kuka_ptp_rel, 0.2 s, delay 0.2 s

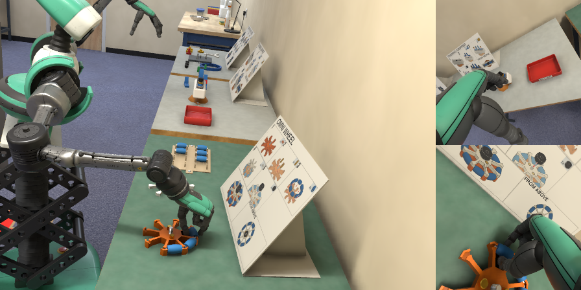R joints 133 113 -114 85 93 -61 -24, 381 -663 23, 1 2 -100, 100 -9 1, 12, tips 15 28 124, 15 64 126, 7 45 63, -10 43 56, -22 42 51. L joints 121 75 -58 111 92 -106 35, 420 328 348, 0 0 -100, -100 0 0, 96, tips 15 12 123, 21 -106 124, 4 -106 125, -13 -107 122, -28 -104 102. Torso joints 190. Base. Camera 43 -1565 663, 35 86 -38, 94 -33 13

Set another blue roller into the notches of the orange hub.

R: PTP_REL {A1 2.11, A2 -1.00, A3 -0.37, A4 4.61, A5 1.75, A6 -3.24, A7 -1.63}
R: GRIP(16.8)
R: SET_thumb({thumb_x 0.0, thumb_y 1.2, thumb_z 0.0})
R: SET_middle({middle_x -1.0, middle_y 0.6, middle_z 2.9})
R: SET_ring({ring_x 0.0, ring_y -2.4, ring_z 0.8})
R: SET_little({little_x 0.2, little_y -0.6, little_z 3.5})
L: PTP_REL {A1 0.07, A2 -0.17, A3 0.01, A4 -0.06, A5 -0.04, A6 -0.10, A7 0.07}
